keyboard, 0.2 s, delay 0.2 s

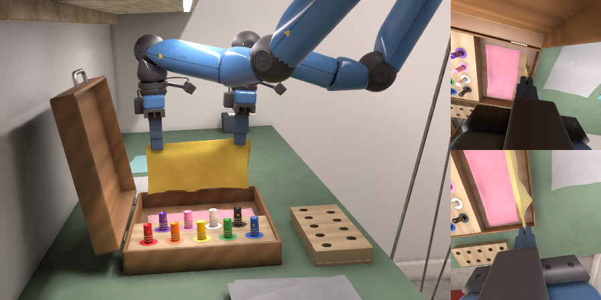R 23 271 1310, -12 99 -1, -11 0 99, 2. L -176 270 1288, 0 100 0, -11 0 99, 2. Base. Camera 449, -1 22 98, 100 4 0

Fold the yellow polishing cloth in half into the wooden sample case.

R> d1 f15 s3 x1 L> f15 s2 x2
